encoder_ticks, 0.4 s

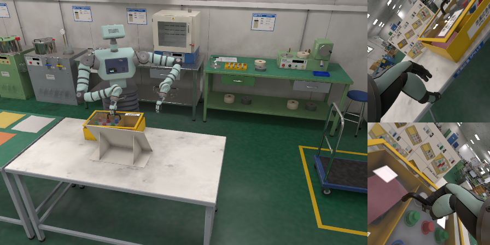R joints 41 25 -57 111 78 -157 167, 410 -94 168, 0 0 -100, 80 -59 0, 0, tips 13 37 102, 18 42 104, 7 42 103. L joints 33 80 -62 117 65 -34 27, 387 278 141, 0 0 -100, -78 62 0, 40, tips 12 -13 104, 18 -66 105, 3 -66 105. Torso joints 370. Base. Camera 2422 -199 1232, -82 28 -50, 32 95 1
2520,2328,1402,3314,2939,266,3950,0,13,37,102,18,42,104,7,42,103,2423,2957,1346,3384,2786,1657,2359,40,12,-13,104,18,-66,105,3,-66,105,370,0,0,2048

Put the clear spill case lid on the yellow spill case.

2518,2332,1404,3318,2941,264,3950,0,18,65,85,16,20,90,4,34,99,2423,2957,1346,3384,2786,1658,2359,40,13,-13,104,18,-66,105,3,-66,105,370,0,0,2048
